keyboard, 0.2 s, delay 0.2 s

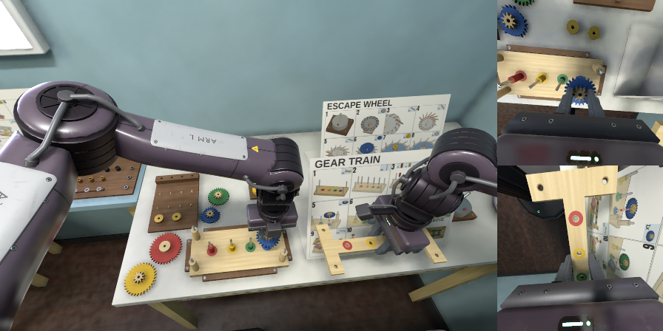R 303 525 217, 0 100 0, -11 1 99, 29. L 51 571 259, 0 100 0, 99 0 10, 27. Base. Head -6 49. Camera 668, 0 75 66, 100 0 0

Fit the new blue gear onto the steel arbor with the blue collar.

R> x10 L> f16 x10
